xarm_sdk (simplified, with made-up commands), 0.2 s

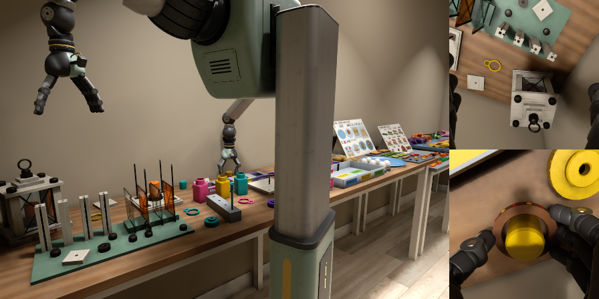R 486 -508 30, 1 2 -100, 64 77 2, 59, tips 0 -38 145, 23 33 147, 0 39 147, -23 33 146. L 452 301 421, -1 0 -100, 0 100 0, 126, tips 0 76 145, 23 -74 147, 0 -74 147, -23 -74 147. Base. Camera -315 624 426, 58 -79 -18, -81 -59 -2
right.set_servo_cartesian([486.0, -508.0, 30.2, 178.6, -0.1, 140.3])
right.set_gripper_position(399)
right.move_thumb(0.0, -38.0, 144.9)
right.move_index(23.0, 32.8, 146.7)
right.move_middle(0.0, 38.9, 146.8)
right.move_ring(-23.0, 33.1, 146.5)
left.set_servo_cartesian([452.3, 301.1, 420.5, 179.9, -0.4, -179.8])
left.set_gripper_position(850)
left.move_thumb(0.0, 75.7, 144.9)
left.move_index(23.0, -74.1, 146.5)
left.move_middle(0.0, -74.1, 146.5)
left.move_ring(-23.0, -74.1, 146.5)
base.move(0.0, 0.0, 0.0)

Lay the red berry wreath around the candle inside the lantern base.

right.set_servo_cartesian([486.9, -507.1, 52.8, 178.6, -0.2, 140.3])
right.set_gripper_position(299)
right.move_thumb(0.0, -31.3, 144.6)
right.move_index(23.0, 31.3, 146.6)
right.move_middle(0.0, 29.0, 145.8)
right.move_ring(-23.0, 32.2, 146.4)
left.set_servo_cartesian([452.1, 301.4, 420.5, 179.9, -0.5, -179.8])
